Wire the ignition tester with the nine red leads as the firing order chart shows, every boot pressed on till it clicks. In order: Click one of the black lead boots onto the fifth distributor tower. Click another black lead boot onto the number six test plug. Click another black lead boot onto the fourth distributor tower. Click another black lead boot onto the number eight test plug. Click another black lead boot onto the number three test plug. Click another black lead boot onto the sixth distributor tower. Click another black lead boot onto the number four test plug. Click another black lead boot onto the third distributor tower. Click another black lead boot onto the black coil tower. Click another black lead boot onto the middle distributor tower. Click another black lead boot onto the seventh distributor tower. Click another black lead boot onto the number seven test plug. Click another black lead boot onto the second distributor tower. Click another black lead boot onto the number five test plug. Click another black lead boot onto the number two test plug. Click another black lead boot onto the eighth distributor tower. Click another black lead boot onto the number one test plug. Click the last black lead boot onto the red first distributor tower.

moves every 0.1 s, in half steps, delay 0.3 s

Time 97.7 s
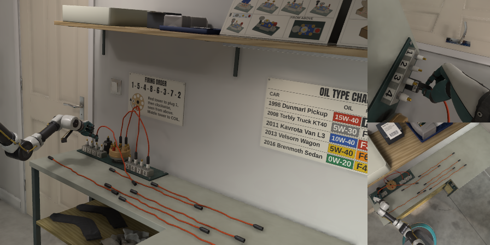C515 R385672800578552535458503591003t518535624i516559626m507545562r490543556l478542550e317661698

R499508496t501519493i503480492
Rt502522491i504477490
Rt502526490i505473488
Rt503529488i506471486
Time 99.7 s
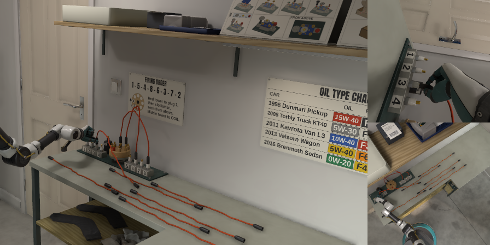C515 R386677798575548546458481589001t513537624i515560626m507545562r490543556l478542550e318666691

R499512498490500499500
R496502499484500496500
R496494501481500495500
R496488501483500494500
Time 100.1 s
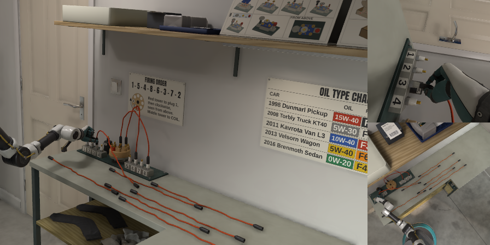C515 R386677798575548546458481589000t512538623i515561626m507545562r490543556l478542550e318666690

R496488501489500495500
R496490499t505529486i507465483
Rt503525489i506470486
Rt503528487i506467484
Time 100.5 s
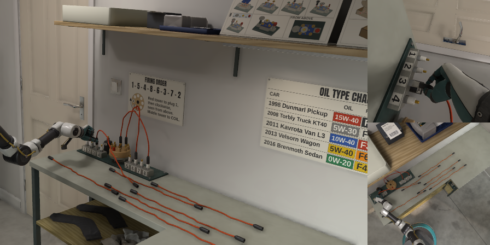C515 R386676799576550541457491590001t515537624i515561626m507545562r490543556l478542550e317664693

Rt503531484i507464481
R496494499t504533483i508463480
R496498501
R496500501t501518493i503480492
Rt501500500i501500500
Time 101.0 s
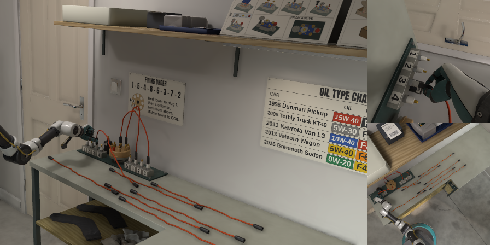C515 R386676799577550540457494590001t516537624i516560626m507545562r490543556l478542550e317664694

Rt500498500i500503500
Rt500497500i500504500
Rt500493500i500507500m500500502r500499502l500499501
Rt500493500i499504500m500497504r500497503l501498505
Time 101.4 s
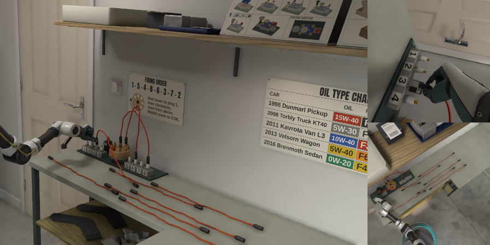C515 R385676799577550540457493590004t515535624i516561626m507545562r490543556l478542550e317664694

Rt500495500m500500505r500498506l501499504
Rt500499500i500499499m500500506r500499504l501499506
R497494497m499500507
R493492496r500500502l501499504
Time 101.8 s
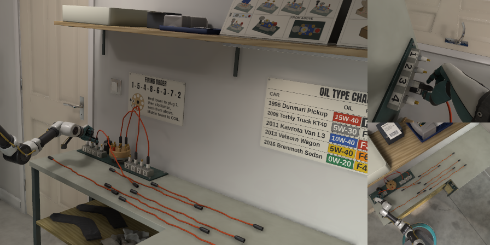C515 R385676799577550540457494590013t515528624i515567626m507543565r490541558l478540553e317664694

R485488492r500500502
R476482488m500501502r500500502
R460472479500502500500t500499500i499501500r500500502
R442462467r500500502
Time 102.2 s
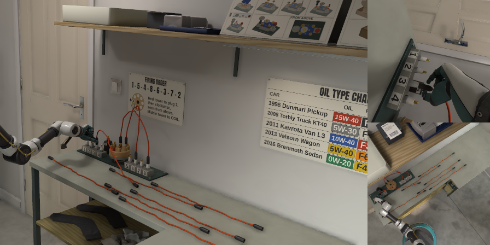C515 R385676799577550540457494590012t515527624i516566625m506543573r490540563l479539559e316664694

R444462446500508500500r500500502
R464470423500516502500t500499500
R502484410499524504500
R544496408499530504500
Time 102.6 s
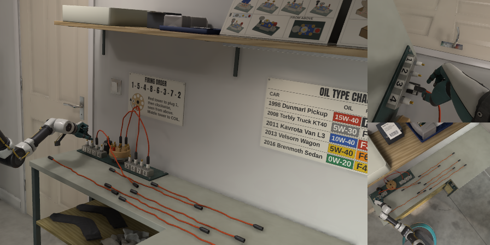C515 R377671794577550539458493591014t515527624i515568625m506544574r490540565l479539559e311667691

R572504411499534506500
R581504416499538506500
R580504419499540506500
R580504421499542504500
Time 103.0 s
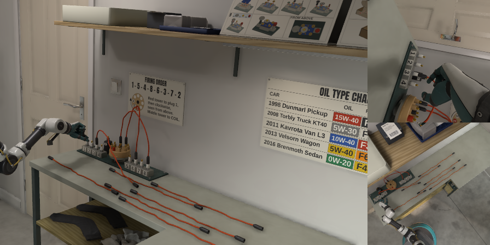C515 R379669776581552526474493596015t515526624i515568625m506544574r490540566l479539559e305673683

R580504421499542504500
R578504423500544506500
R577504427500544506500
R576502429499542506500
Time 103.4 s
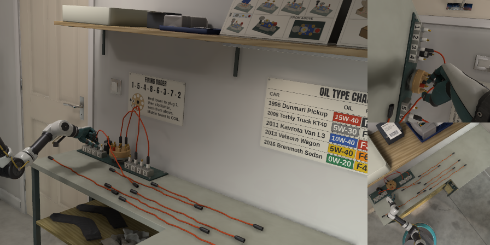C515 R396670759583556503501493600015t515526624i515568625m506544574r490540566l479539559e316674675

R576502429499542506500
R577502427499542506500
R580504423499542506500
R582504422499542506500
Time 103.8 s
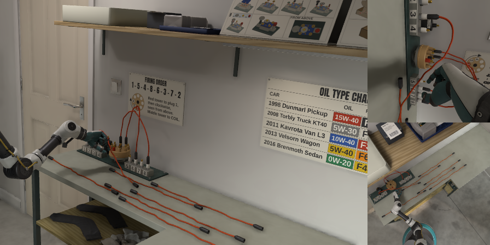C515 R412672744578560480530494595015t515526624i515568625m506544574r490540566l479539559e327673671

R582504420500542506500
R585504419501540504500
R585504419499538504500
R585510419499534504500
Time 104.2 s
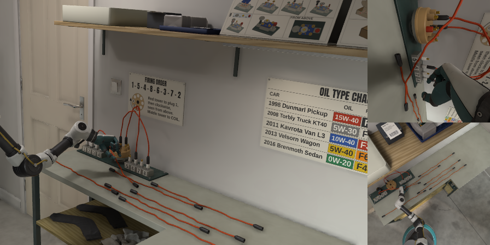C515 R428674728566563458556496583015t515526624i515568625m506544574r490540566l479539559e338668668

R577522425499530504500
R567544432499526504500
R545552454500518502500
R521548476
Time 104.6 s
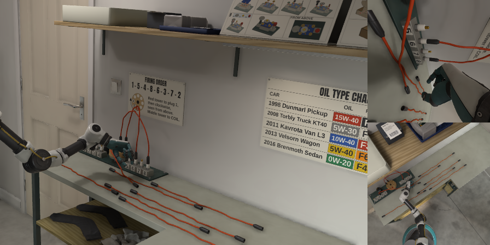C515 R445676711551565443575498566015t515526624i515568625m506544574r490540566l479539559e349661665

R503532495500502500500
hold
hold
hold
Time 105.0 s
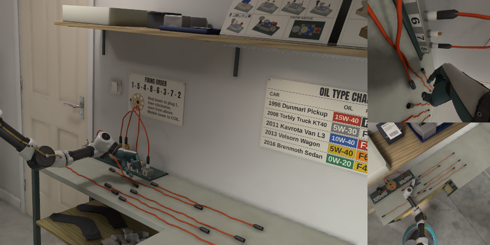C515 R453686703544565438582500557015t515526624i515568625m506544574r490540566l479539559e353657666

R496508499
R496520499500502500500
R496528499
R498526501502502499500
R496526499
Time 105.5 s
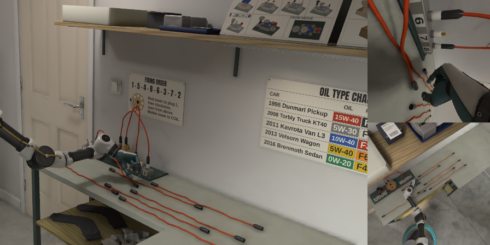C515 R453688704543565438582500557015t515526624i515568625m506544574r490540566l479539559e353658667

R496522499
R496518499
R498510500
R498504500
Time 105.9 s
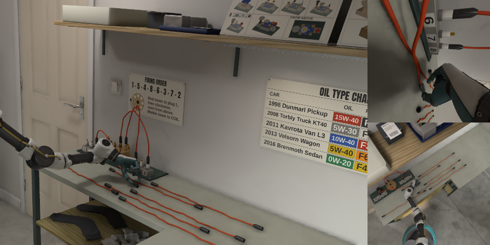C515 R452694704543566438583499556015t515526624i515568625m506544574r490540566l479539559e351658668

hold
hold
Rt501505500i500495500
hold
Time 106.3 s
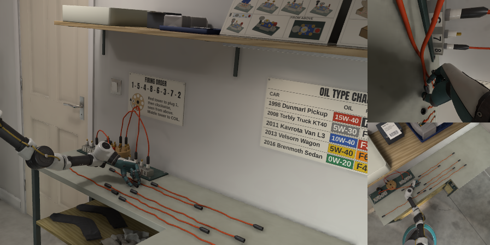C515 R452697704543566438583499556015t514526624i515568625m506544574r490540566l479539559e351658669

Rt501505500
Rt501505500i501494500
Ri501494500
Rt501505500i501494500
